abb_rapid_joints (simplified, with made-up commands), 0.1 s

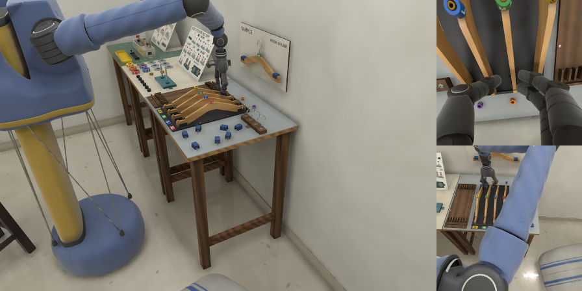R joints 106 21 -121 89 -65 14 78, 845 -86 923, 1 0 -100, 16 99 1, 31, tips 0 -28 176, 15 26 178, -15 26 178. Torso joints 711. Base. Camera 151 -1672 1651, 32 78 -54, 91 -40 -4
MoveAbsJ [105.8,20.7,-120.7,89.4,-64.8,14.0,77.5], v10, fine, tool0;
g_MoveTo 31.3;
Set_thumb [0.0,-27.6,176.5];
Set_index [15.2,26.2,177.8];
Set_middle [-15.2,26.3,178.2];
Set_torso [711.0];
Set_base [0.0,0.0,0.0];

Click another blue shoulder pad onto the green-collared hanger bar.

MoveAbsJ [106.7,25.9,-120.6,93.9,-65.9,13.0,83.7], v300, fine, tool0;
g_MoveTo 31.4;
Set_thumb [0.0,-27.7,176.4];
Set_middle [-15.2,25.6,178.0];
